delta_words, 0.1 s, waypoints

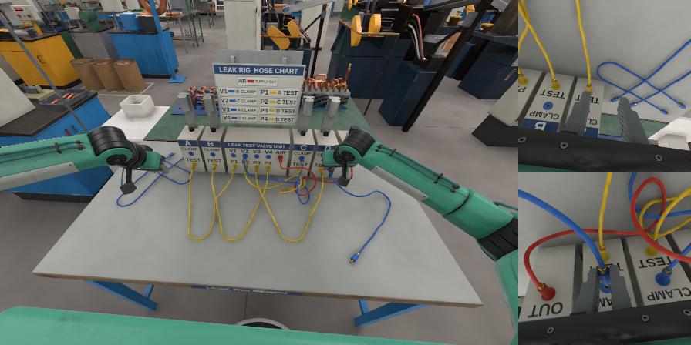R 270 508 534, -1 86 50, -100 -1 -1, 14. L -339 454 462, 4 87 50, -100 0 8, 35. Base. Camera 1461, 0 71 70, 100 0 0

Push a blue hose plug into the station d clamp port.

R down 12 away 17 cw 3 close 14 L right 0 tipaway 0 B500500500
